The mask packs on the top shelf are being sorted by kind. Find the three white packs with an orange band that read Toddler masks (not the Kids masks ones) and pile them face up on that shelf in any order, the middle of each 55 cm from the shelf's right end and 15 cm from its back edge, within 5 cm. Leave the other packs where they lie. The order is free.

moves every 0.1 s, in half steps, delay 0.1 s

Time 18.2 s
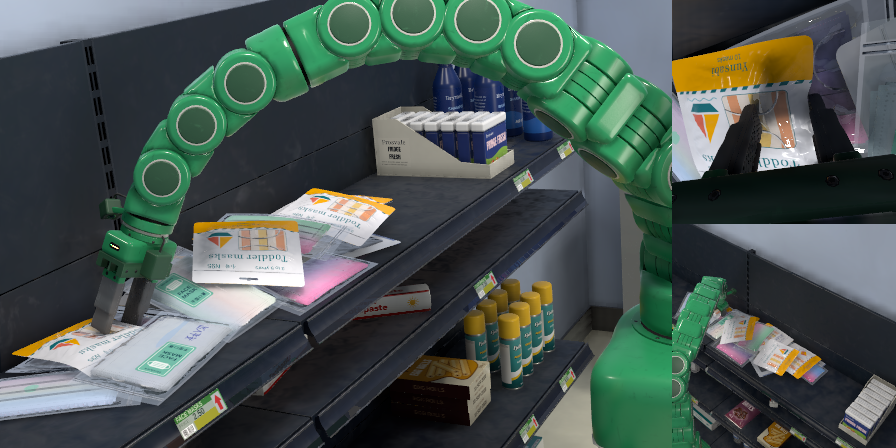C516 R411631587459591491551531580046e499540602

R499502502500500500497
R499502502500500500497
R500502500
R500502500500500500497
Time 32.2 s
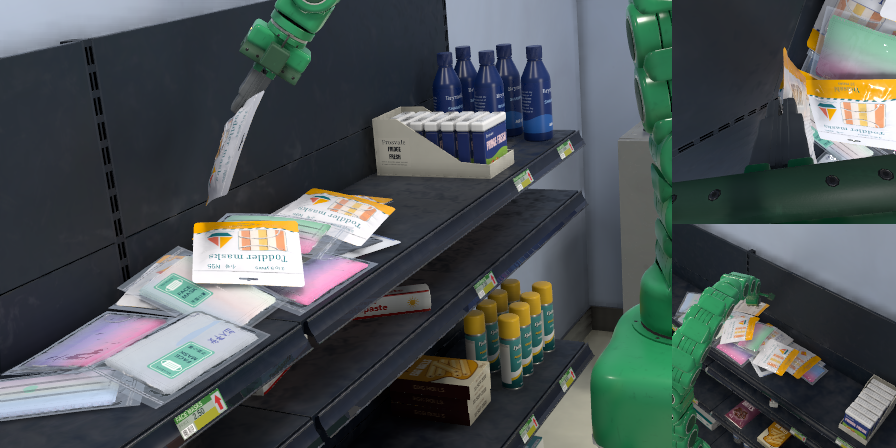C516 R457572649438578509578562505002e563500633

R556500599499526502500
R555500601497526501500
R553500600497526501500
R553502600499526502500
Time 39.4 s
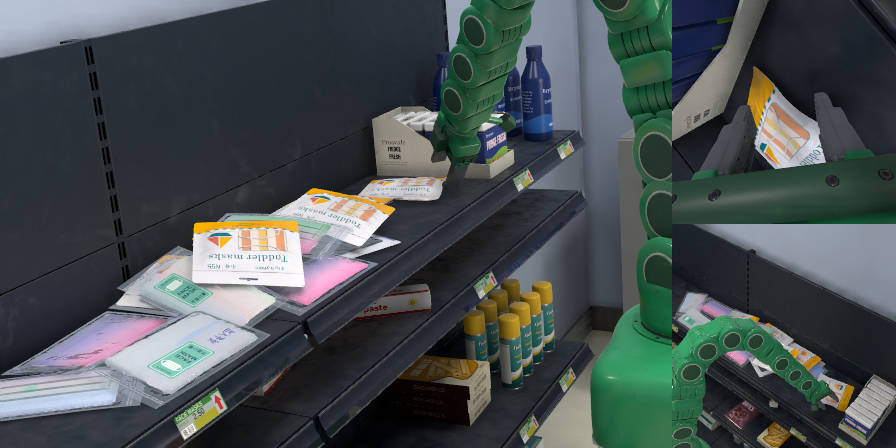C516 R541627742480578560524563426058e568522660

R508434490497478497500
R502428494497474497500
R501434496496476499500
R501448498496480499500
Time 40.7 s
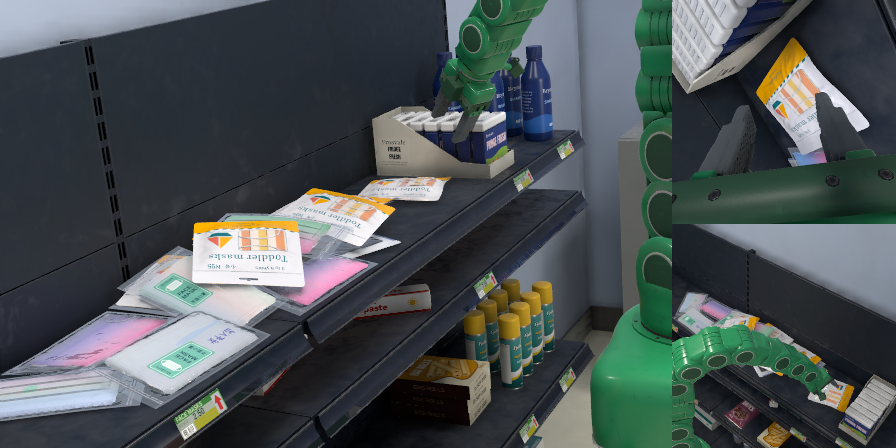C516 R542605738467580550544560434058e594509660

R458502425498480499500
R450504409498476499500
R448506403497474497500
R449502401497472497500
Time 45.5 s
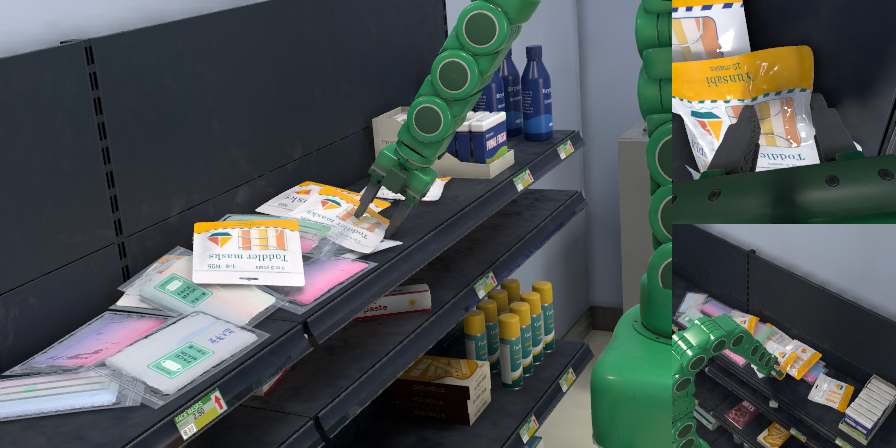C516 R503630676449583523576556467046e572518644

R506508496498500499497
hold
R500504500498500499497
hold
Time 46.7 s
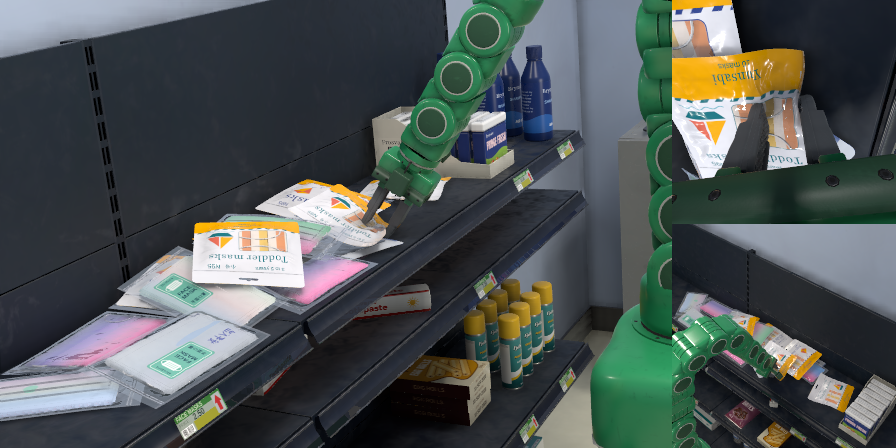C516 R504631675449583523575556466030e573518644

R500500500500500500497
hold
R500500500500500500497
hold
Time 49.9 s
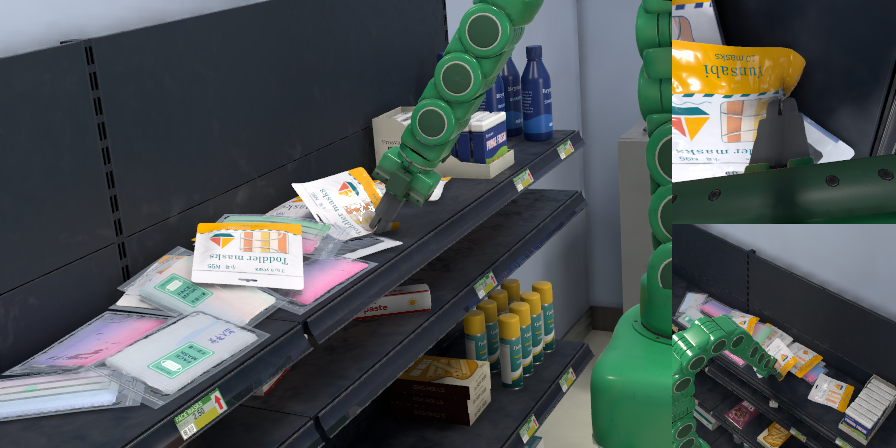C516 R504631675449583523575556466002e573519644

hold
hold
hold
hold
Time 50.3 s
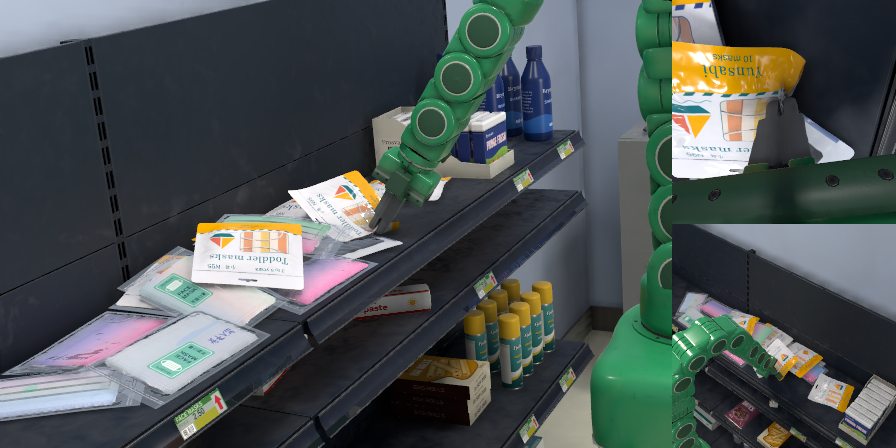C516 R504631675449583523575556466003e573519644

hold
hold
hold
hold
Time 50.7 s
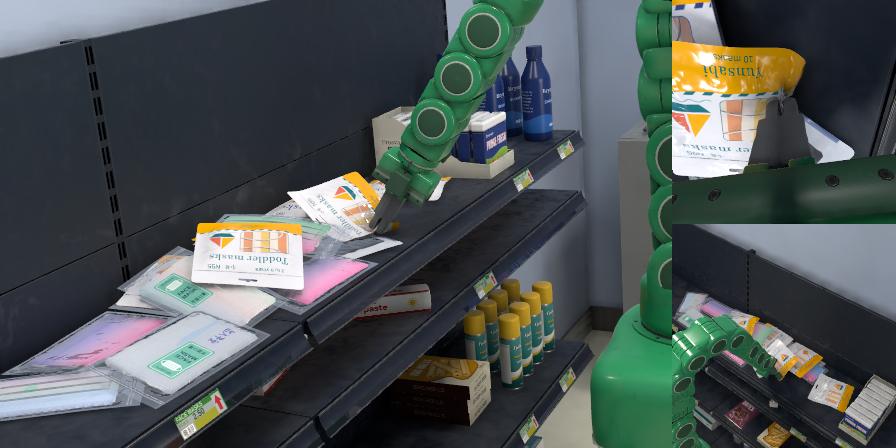C516 R504631675449583523575556466003e573519644

hold
hold
hold
hold
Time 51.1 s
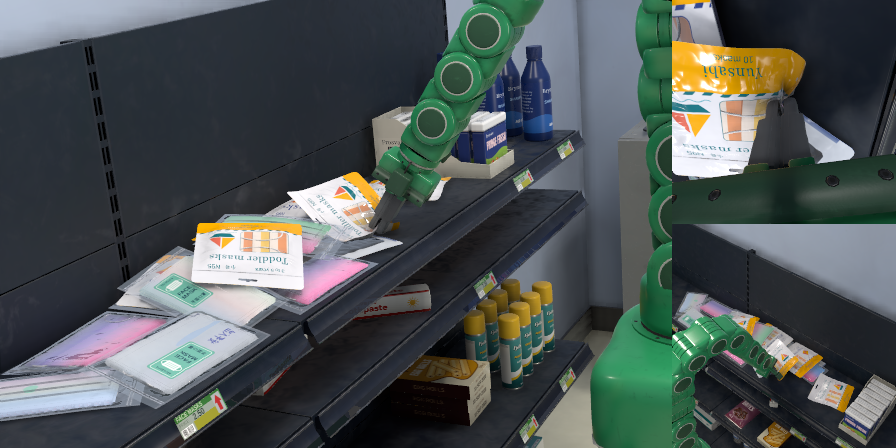C516 R504631675449583523575556466003e573519644

hold
hold
hold
hold
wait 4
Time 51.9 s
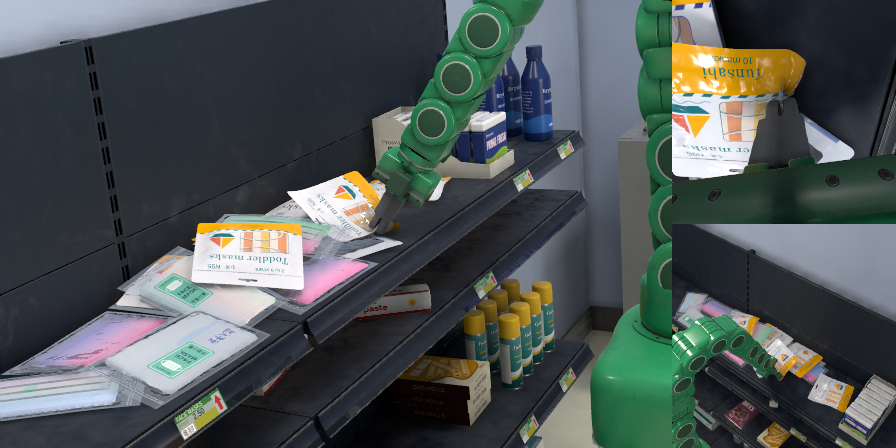C516 R504631675449583523575556466003e573519644

hold
hold
hold
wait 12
R495474503
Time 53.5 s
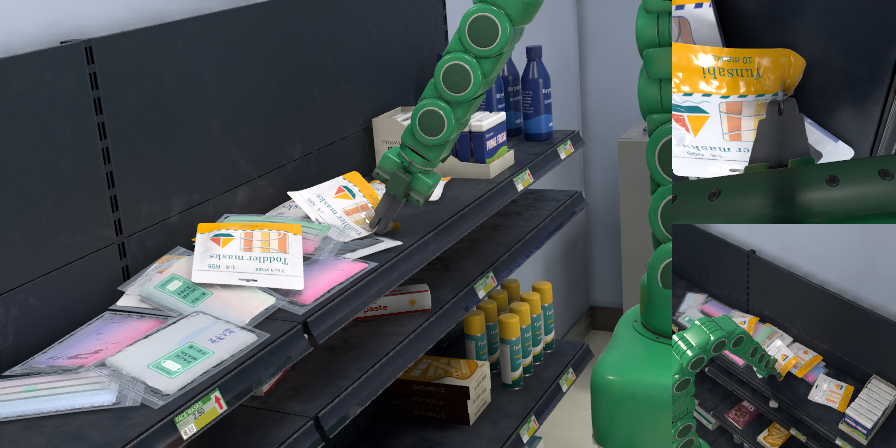C516 R504631675449583523575556466003e573519644

R487450506
R482438509
R482436509501500503500
R484434511
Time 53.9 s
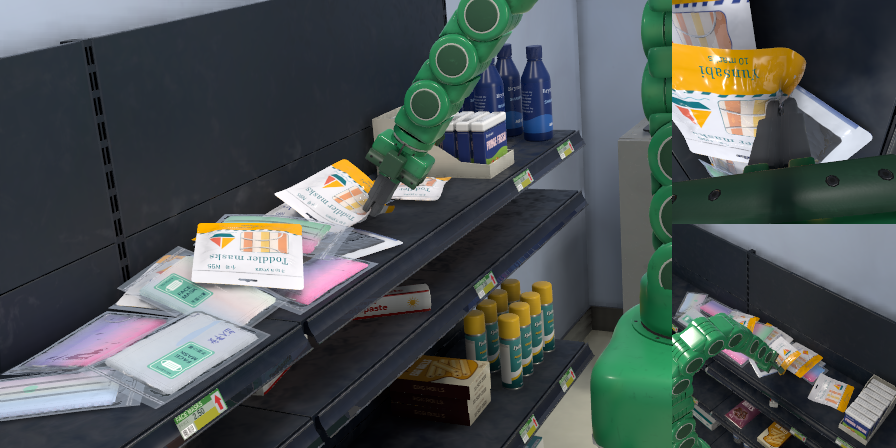C516 R502622676449583523576556466003e576514643

R484430516501502503500
R482422521503506505500
R482418523503510505500
R480416527503512503500e498468470
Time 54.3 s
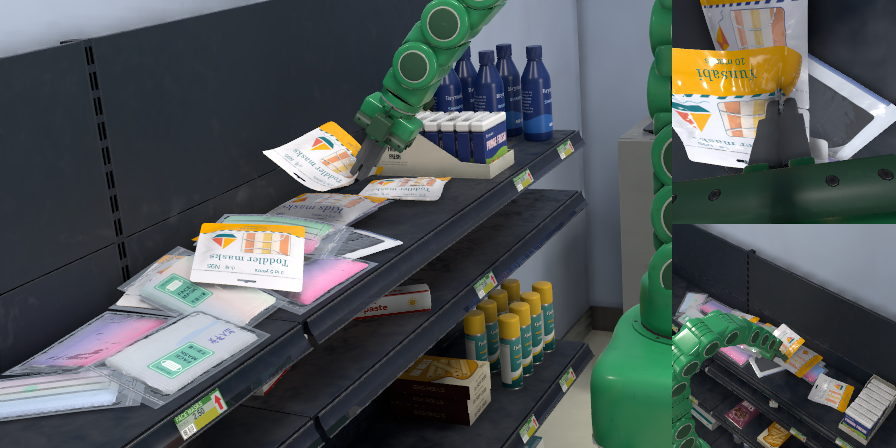C516 R498607680448582525574558465003e580508640

R480418529503512503500e494470473
R483426526503510503500e496476480
R485430525503508505500e497478484
R490450518503508503500e497484489
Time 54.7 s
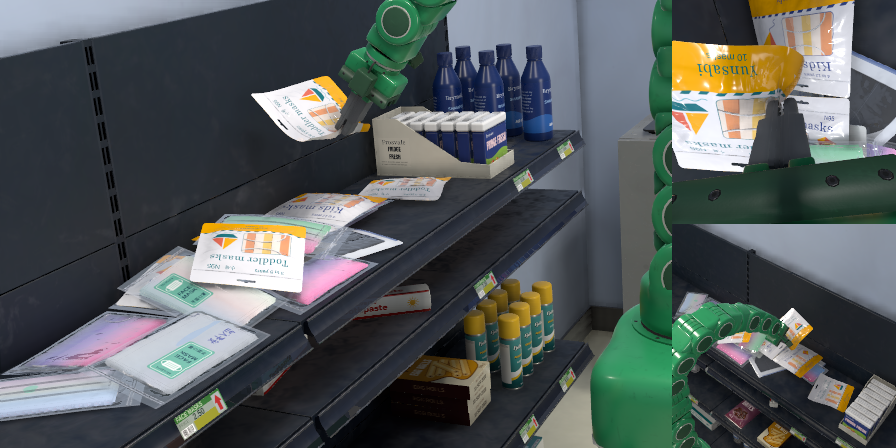C516 R494588686448580530569560460003e580501636

R491464514e496490492
R496482507
R499494502
hold
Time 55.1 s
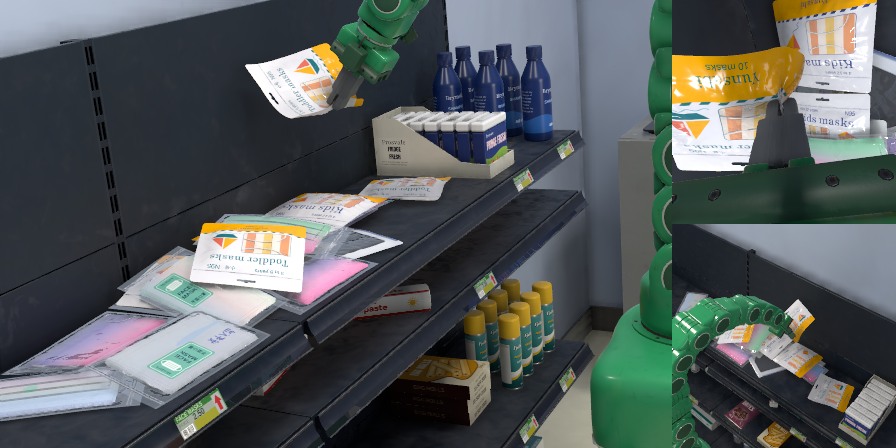C516 R492580689448579533567561458003e580499634

hold
hold
hold
hold
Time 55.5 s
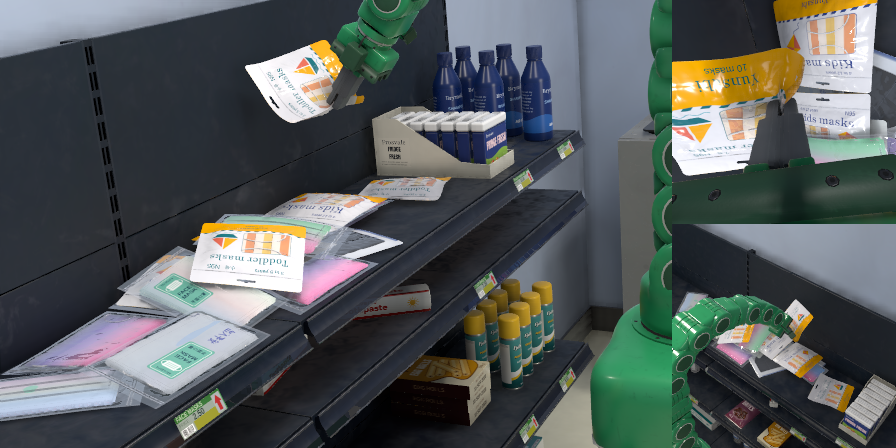C516 R492580689448579533567561458003e580499634

hold
hold
hold
R500500500
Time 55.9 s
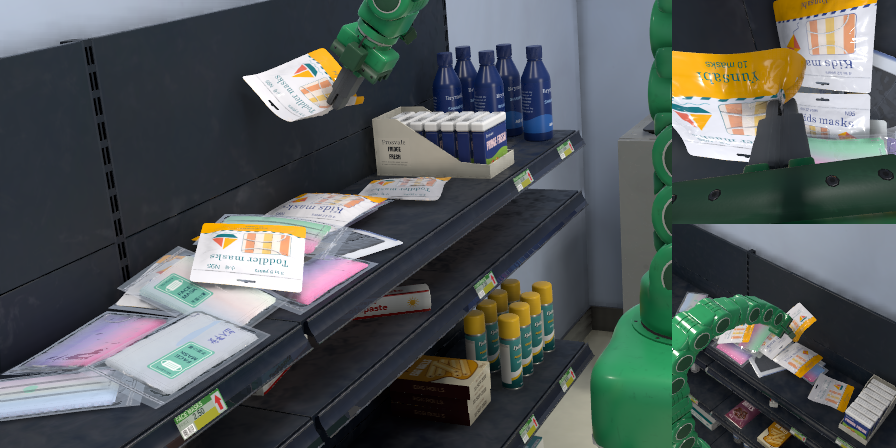C516 R492580689448579533567561458003e580499634

hold
hold
hold
hold
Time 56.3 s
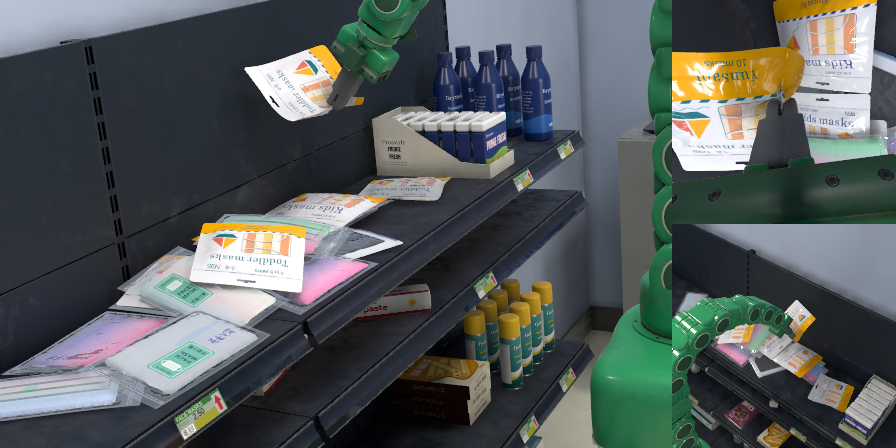C516 R492580689448579533567561458003e580499634

hold
hold
hold
hold
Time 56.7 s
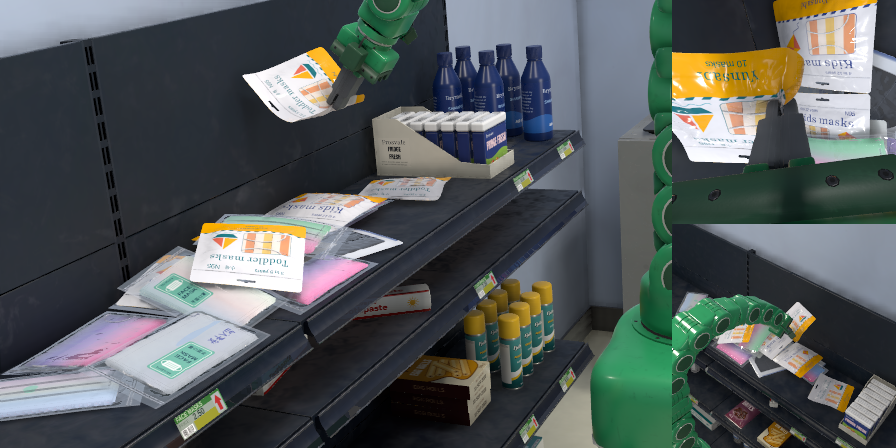C516 R492580689448579533567561458003e580499634

hold
hold
hold
hold
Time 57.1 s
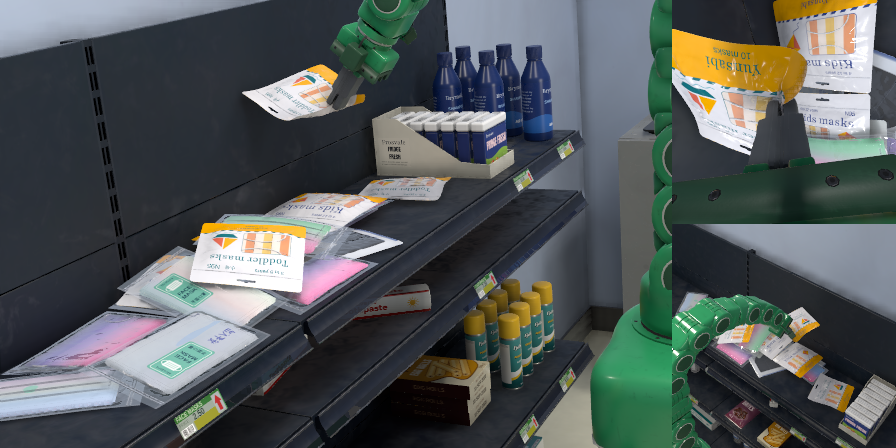C516 R492580689448579533567561458003e580499634

hold
hold
hold
hold
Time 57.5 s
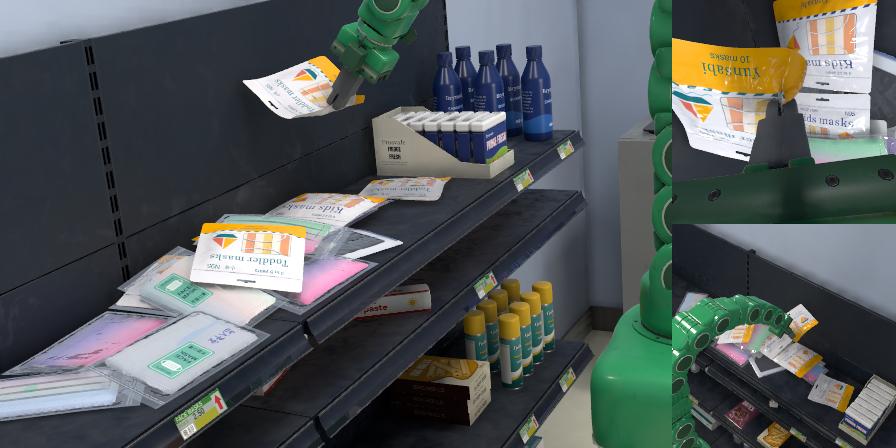C516 R492580689448579533567561458003e580499634

hold
hold
hold
hold
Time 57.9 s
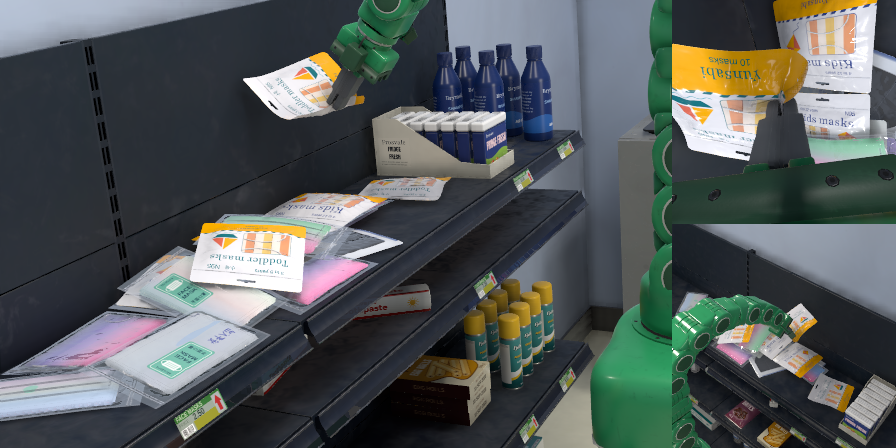C516 R492580689448579533567561458003e580499634

hold
hold
hold
hold
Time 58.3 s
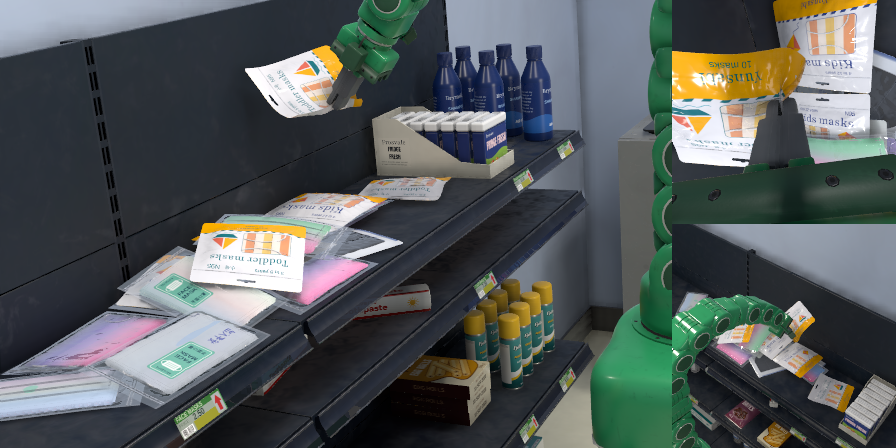C516 R492580689448579533567561458003e580499634

hold
hold
hold
hold
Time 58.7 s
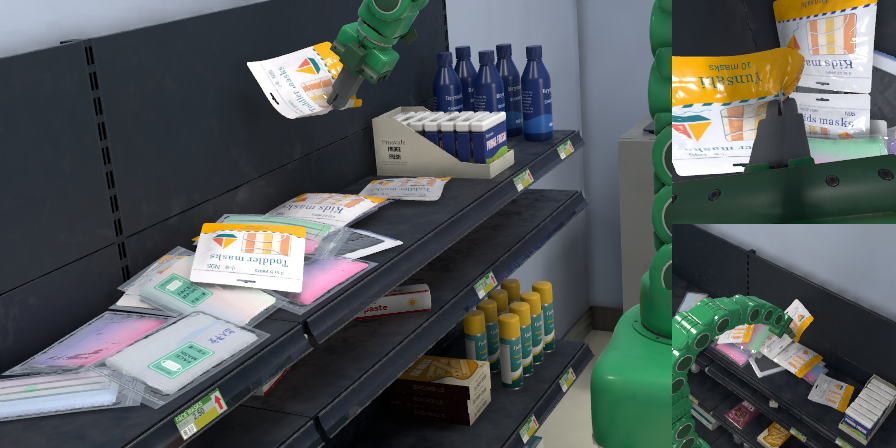C516 R492580689448579533567561458003e580499634

hold
hold
hold
hold
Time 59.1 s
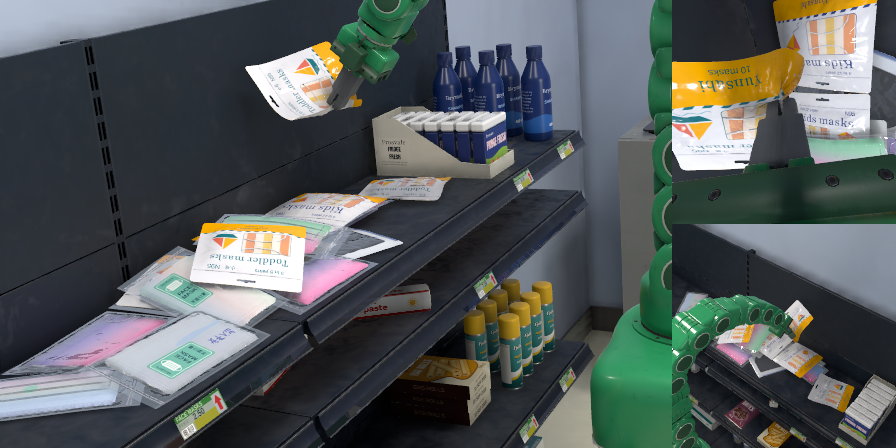C516 R492580689448579533567561458003e580499634

hold
hold
hold
hold
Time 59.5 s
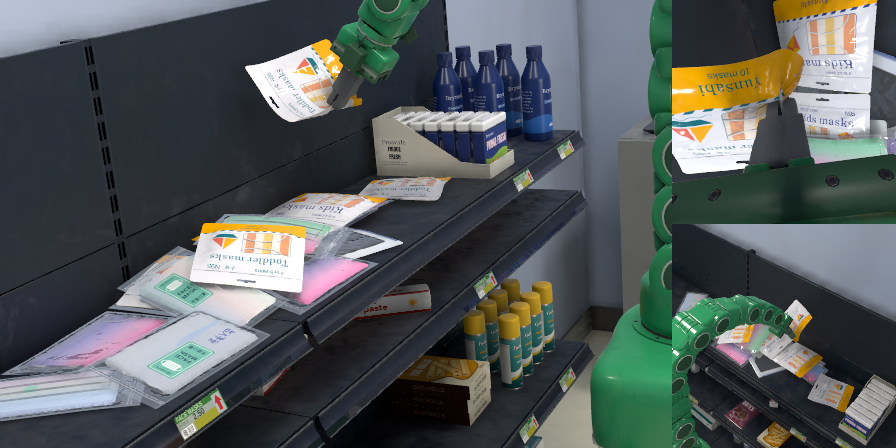C516 R492580689448579533567561458003e580499634

hold
hold
hold
hold
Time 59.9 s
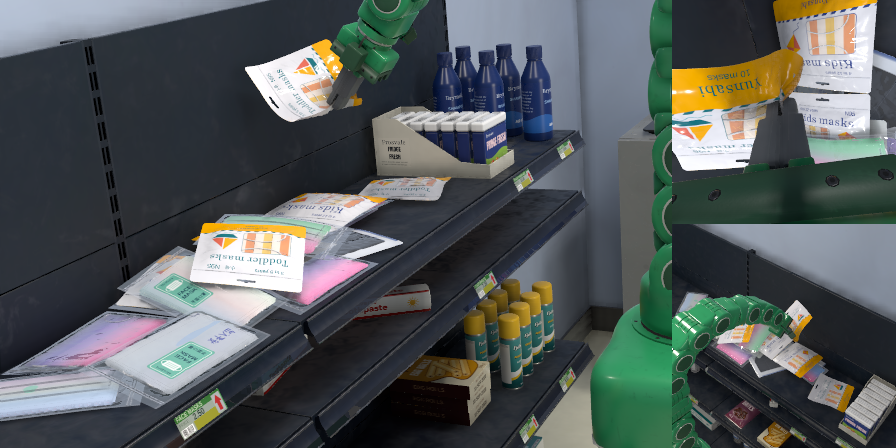C516 R492580689448579533567561458003e580499634

hold
hold
hold
hold
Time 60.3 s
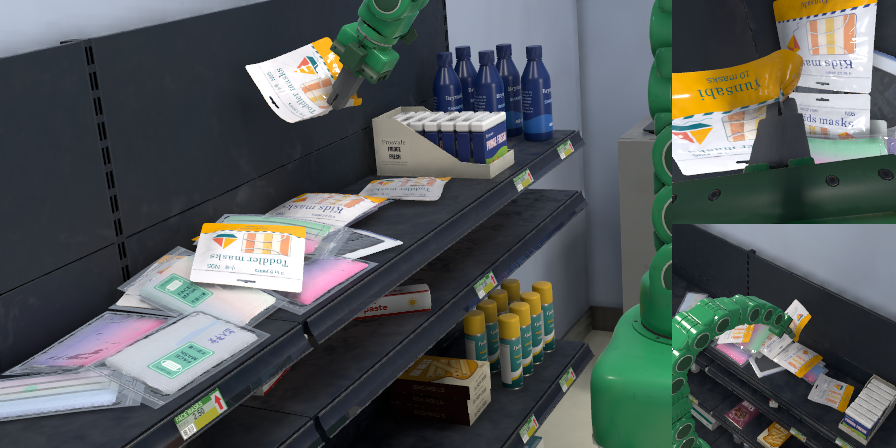C516 R492580689448579533567561458003e580499634

hold
hold
hold
hold
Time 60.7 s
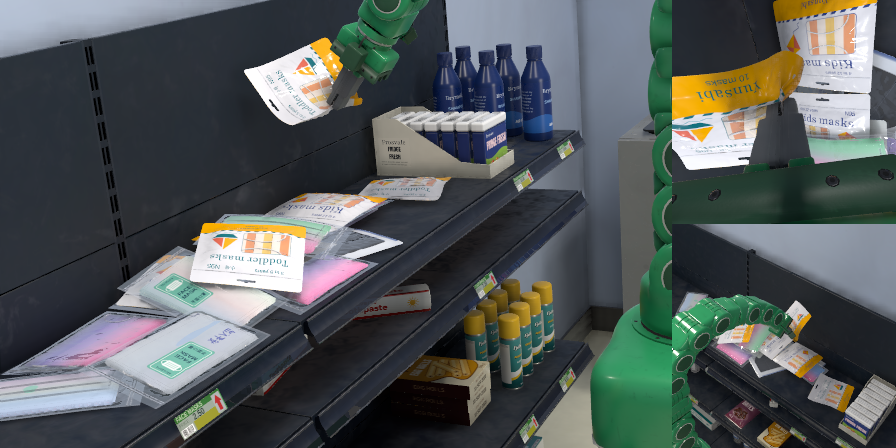C516 R492580689448579533567561458003e580499634

hold
hold
hold
hold
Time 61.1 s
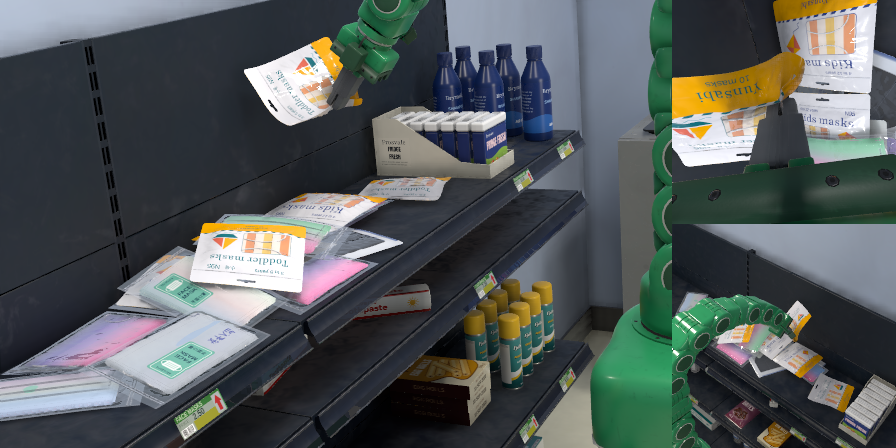C516 R492580689448579533567561458002e580499634

hold
hold
hold
hold
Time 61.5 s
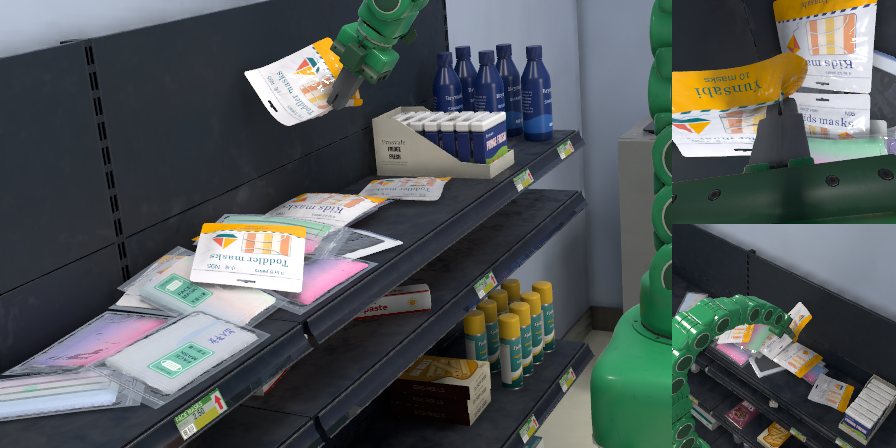C516 R492580689448579533567561458002e580499634

hold
hold
hold
hold
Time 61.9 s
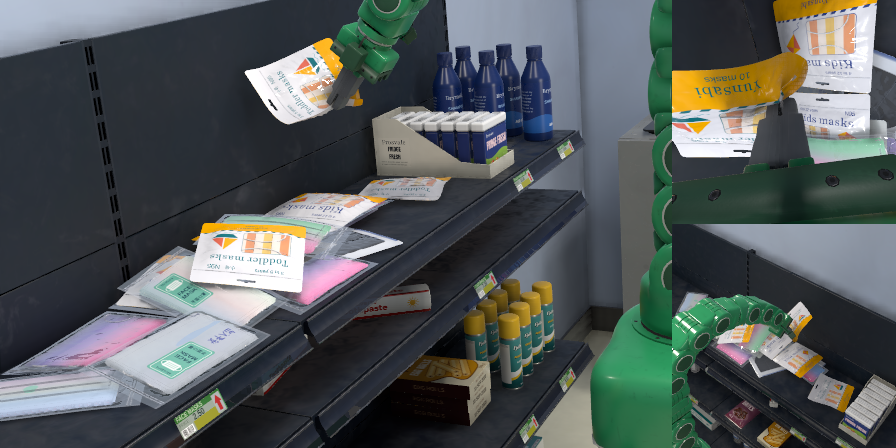C516 R492580689448579533567561458003e580499634

hold
hold
hold
hold
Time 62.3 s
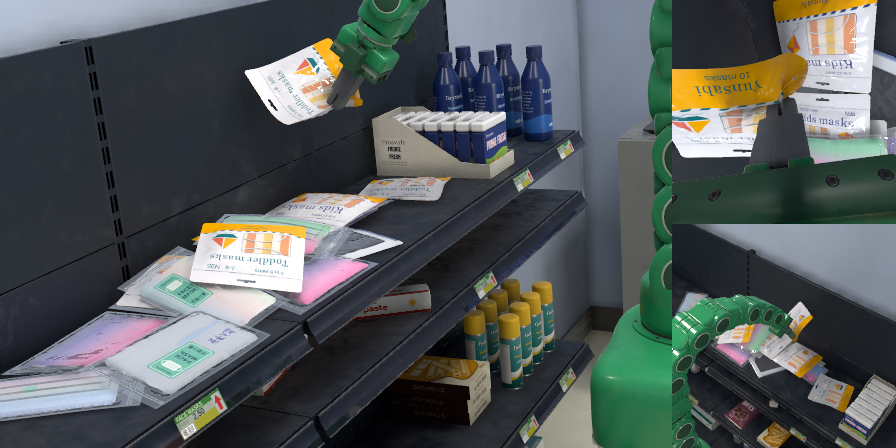C516 R492580689448579533567561458003e580499634

hold
hold
hold
hold
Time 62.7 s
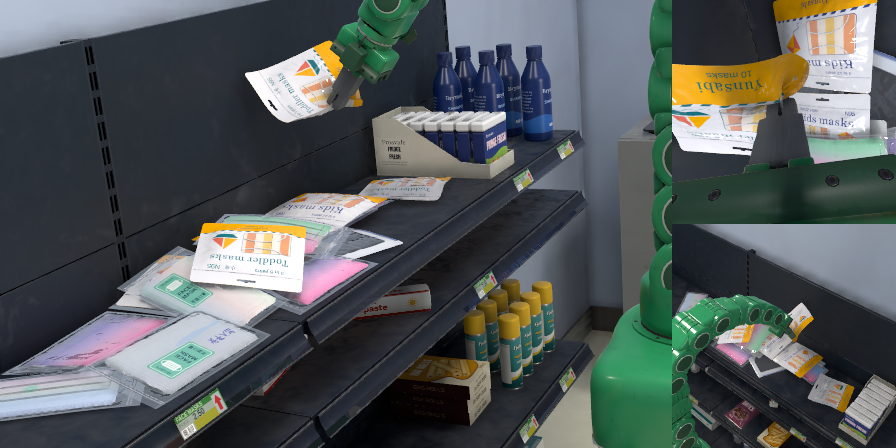C516 R492580689448579533567561458002e580499634

hold
hold
hold
hold
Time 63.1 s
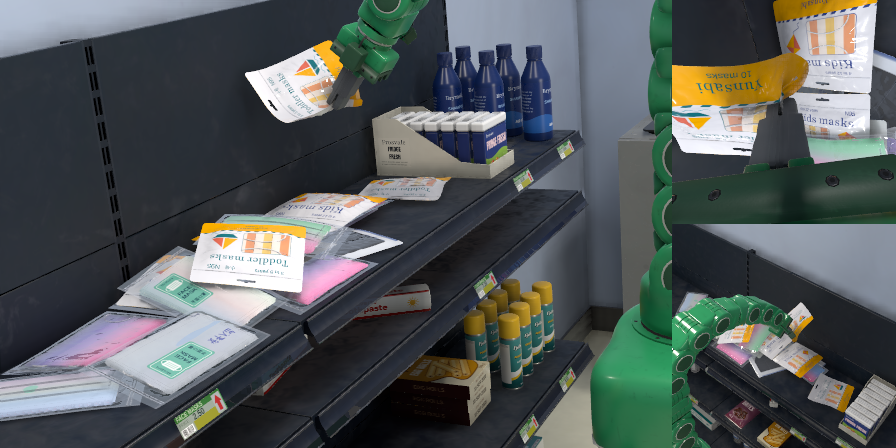C516 R492580689448579533567561458002e580499634

hold
hold
hold
hold
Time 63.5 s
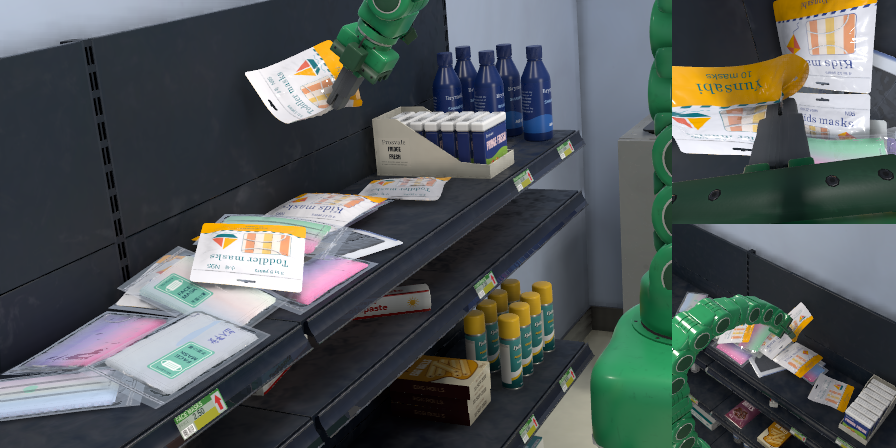C516 R492580689448579533567561458002e580499634

hold
hold
hold
hold
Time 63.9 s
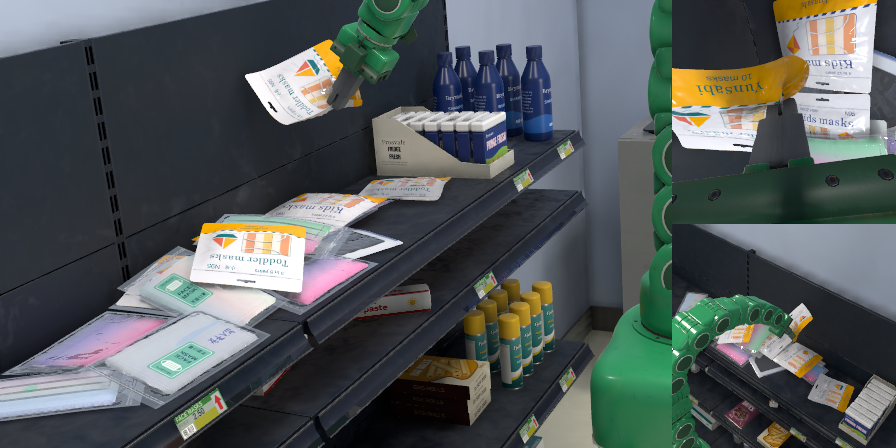C516 R492580689448579533567561458002e580499634

hold
hold
R518504523
R539510547499498497500
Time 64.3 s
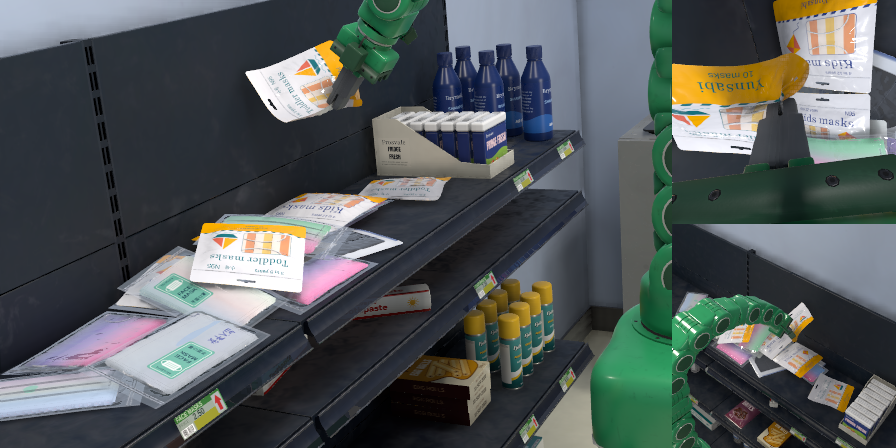C516 R492580689448579533567561458002e580499634

R554516566497496495500
R561518577497496495500
R565518583496496494500
R567518584496496492500
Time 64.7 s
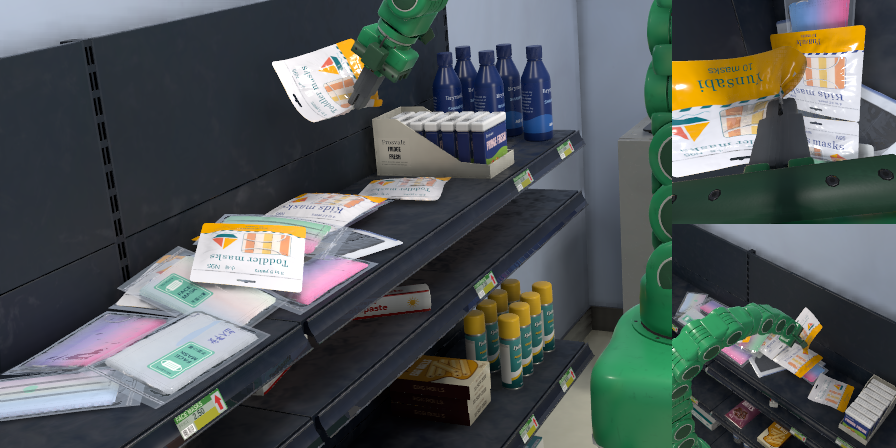C516 R503584702449581530569559459002e589501648

R567520584499496491500
R566518585498496493500
R566520585498496493500
R564526579498496493500
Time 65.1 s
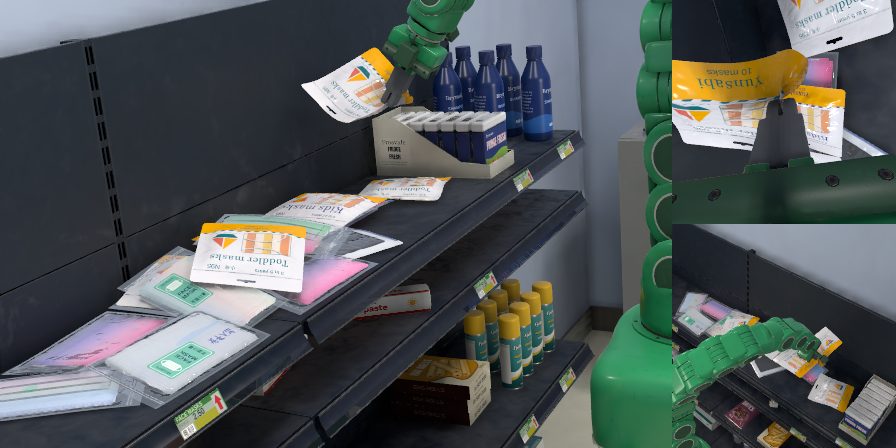C516 R517588721452584525574554460002e600507665

R555538569499496491500e514526553
R545558555496494486500
R529576533495492484500
R516582516494492485500
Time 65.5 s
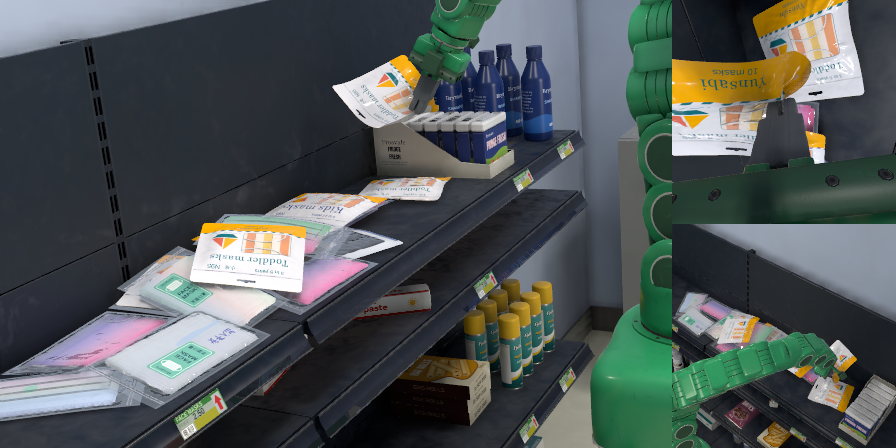C516 R529597736457588520579548462002e604514678

R508578507496494488500
R505570504497496489500
R502560501498498493500
R500554500
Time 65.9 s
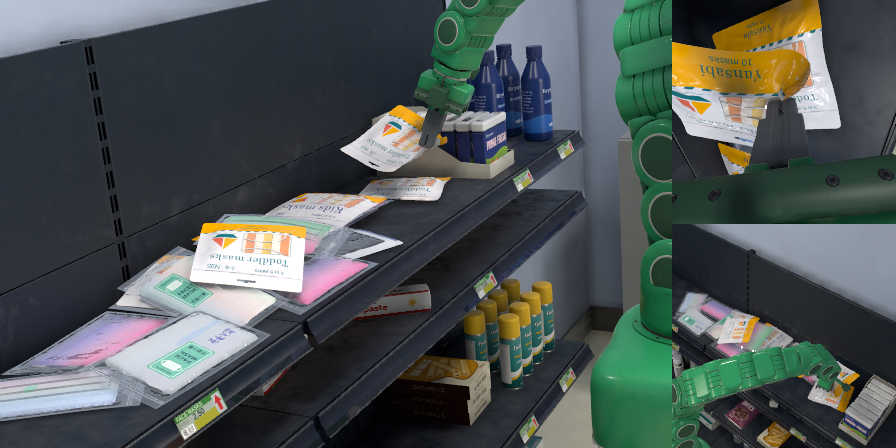C516 R532614738465592515585538464003e599521686

R503548499
R503540499
R499522502
hold
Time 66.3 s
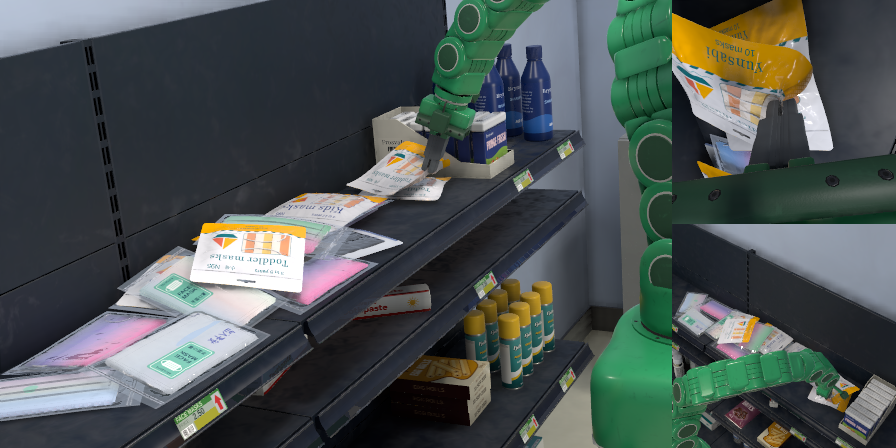C516 R532625738466593515586537464003e598526689

hold
hold
hold
hold
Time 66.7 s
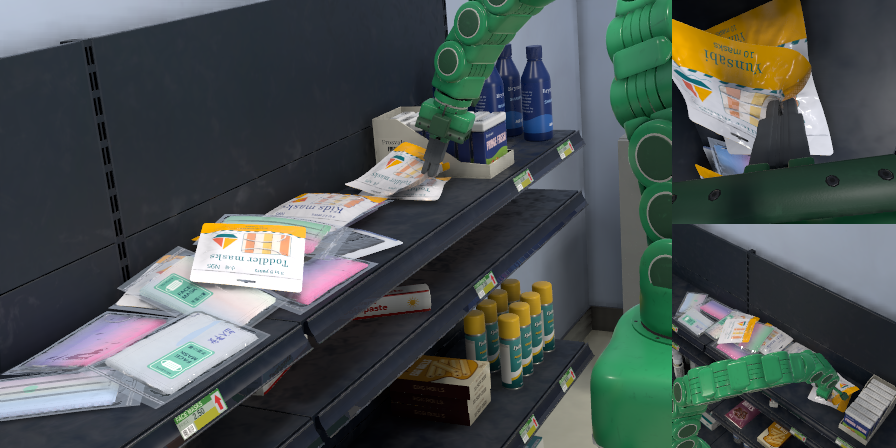C516 R532626738465593515585538464003e598526689

hold
hold
hold
hold
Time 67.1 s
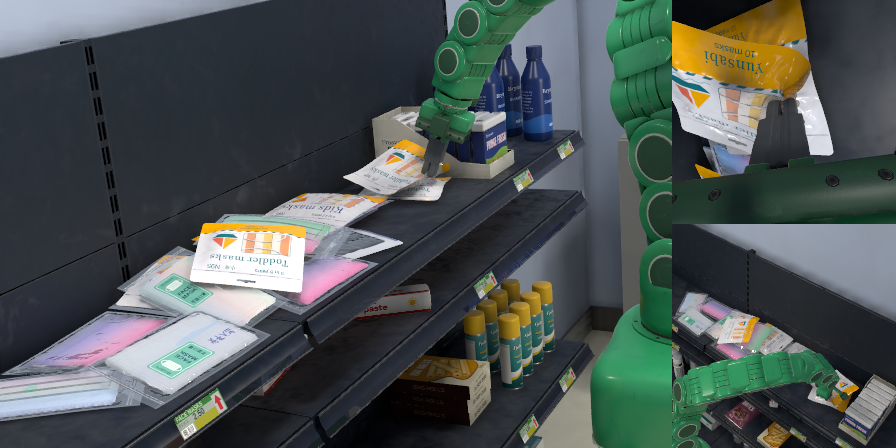C516 R532626738465593515585538464002e598526690

hold
hold
hold
hold
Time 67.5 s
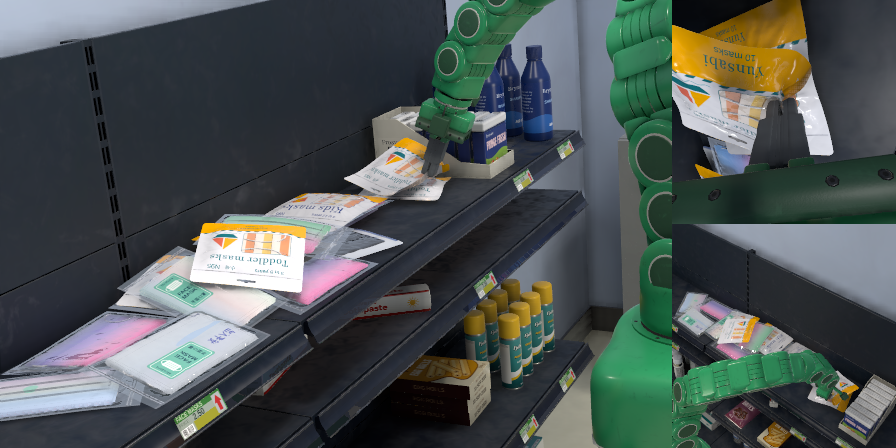C516 R532626738465593515585538464002e597526690

hold
hold
hold
hold
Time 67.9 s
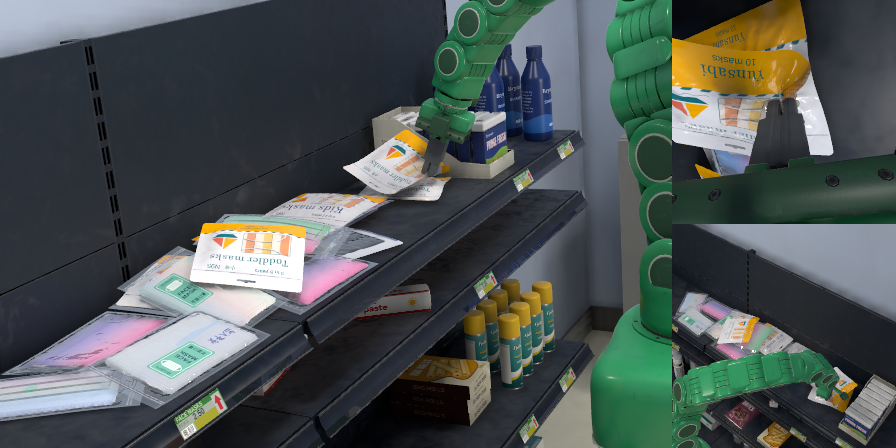C516 R532626738465593515585538464002e598526690

hold
hold
hold
hold
